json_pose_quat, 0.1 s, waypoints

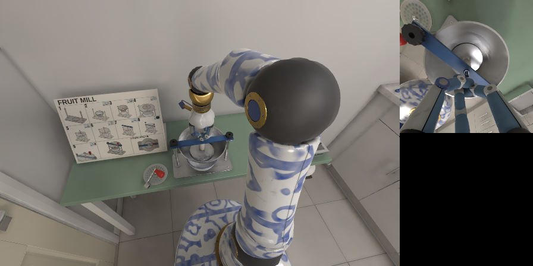R 437 46 1014, -1 -2 -100, 20 -98 2, 13, tips 0 8 134, -18 8 130, -4 -16 139. Base. Head -11 50. Camera 16 136 1549, 63 -12 -77, -19 -98 0
{"arm": {"position": [0.437, 0.046, 1.014], "rotation": [0.009, 0.995, 0.099, -0.005], "gripper": 0.013, "thumb": [0.000, 0.008, 0.134], "index": [-0.018, 0.008, 0.130], "middle": [-0.004, -0.016, 0.139]}, "base": [0.000, 0.000, 0.000], "head": [-0.190, 0.873]}

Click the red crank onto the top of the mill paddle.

{"arm": {"position": [0.437, 0.046, 1.009], "rotation": [0.010, 0.995, 0.099, -0.002], "gripper": 0.000, "thumb": [0.000, -0.004, 0.146], "index": [0.005, 0.003, 0.147], "middle": [-0.004, 0.002, 0.147]}, "base": [0.001, -0.001, 0.000]}
